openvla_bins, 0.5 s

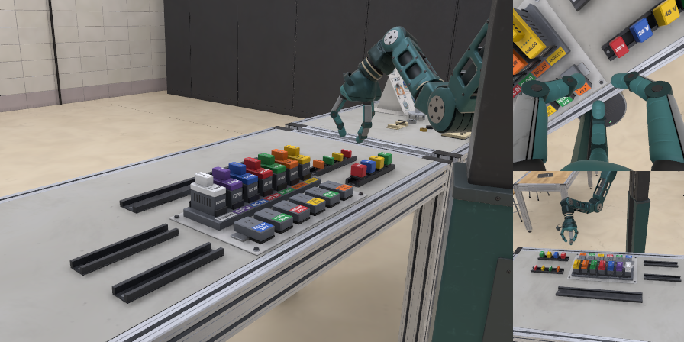R 252 -97 1247, -5 90 43, 96 17 -23, 40, tips 0 -29 152, 24 14 152, -25 14 152. Base. Camera 1245, 2 -95 -31

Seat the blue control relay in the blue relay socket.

128 128 128 128 128 128 69 128 128 128 128 128 128 128 128 128 234 130 137
